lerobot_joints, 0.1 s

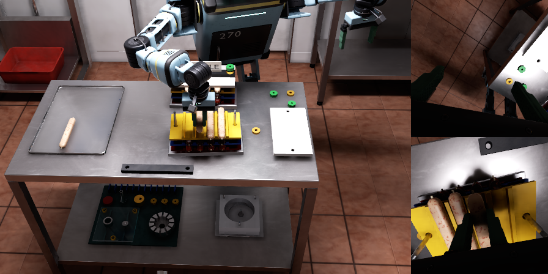R joints 115 42 -82 81 -91 99 51, 578 -288 141, -1 -1 -100, -22 -98 1, 23. L joints 140 60 -88 102 108 -110 50, 452 342 292, 1 0 -100, 7 -100 0, 110. Torso joints 427. Base. Camera 1788 -500 1228, -71 14 -69, 22 98 -3
{"right_j1.pos": 114.7, "right_j2.pos": 42.3, "right_j3.pos": -81.8, "right_j4.pos": 81.4, "right_j5.pos": -91.2, "right_j6.pos": 98.8, "right_j7.pos": 51.4, "right_grip.pos": 21, "left_j1.pos": 139.7, "left_j2.pos": 60.0, "left_j3.pos": -87.7, "left_j4.pos": 101.9, "left_j5.pos": 107.9, "left_j6.pos": -110.3, "left_j7.pos": 49.5, "left_grip.pos": 100, "t1.pos": 426.5, "forward.pos": 0.0, "left.pos": 0.0, "turn_left.pos": 0.0}

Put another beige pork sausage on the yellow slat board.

{"right_j1.pos": 113.8, "right_j2.pos": 42.7, "right_j3.pos": -82.0, "right_j4.pos": 81.7, "right_j5.pos": -91.6, "right_j6.pos": 98.0, "right_j7.pos": 51.3, "right_grip.pos": 19, "left_j1.pos": 139.7, "left_j2.pos": 60.0, "left_j3.pos": -87.7, "left_j4.pos": 101.9, "left_j5.pos": 107.9, "left_j6.pos": -110.3, "left_j7.pos": 49.5, "left_grip.pos": 100, "t1.pos": 426.5, "forward.pos": 0.1, "left.pos": 0.0, "turn_left.pos": 0.0}
